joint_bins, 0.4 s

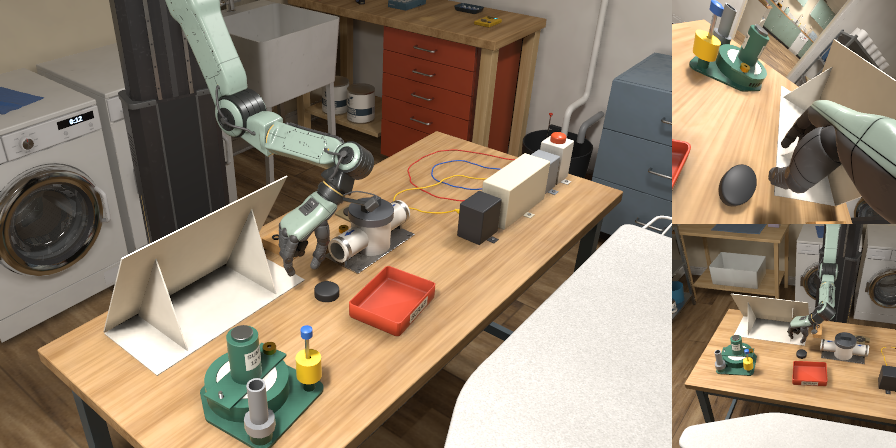R joints -21 19 73 -40 -107 102, 570 40 931, -4 -9 -100, 2 -100 9, 24, tips 20 26 149, 20 86 150, 8 53 89, -14 49 80. Torso joints 831. Base. Camera 1687 -532 1819, -73 43 -53, 51 86 -1

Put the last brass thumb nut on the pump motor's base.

111 101 161 115 145 85 53 128 128 128 128 128 128 128 128 128 128 128 128 128 128 128 128
